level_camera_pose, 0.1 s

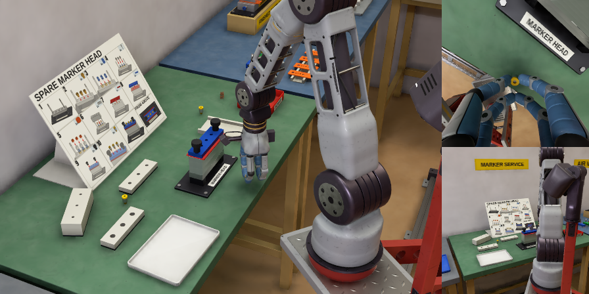R 82 1039 1399, 1 100 0, -20 0 98, 8, tips 18 -12 146, 18 12 146, -18 5 146, -18 -6 146. Base. Camera 1078, 0 56 83, 100 0 0
R521760600501600500480500598008t500500500i500500500m500500500r500500500 B500500500

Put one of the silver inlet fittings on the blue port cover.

R517752601501600500472500596000t500510496i500485494m500486493r500513494
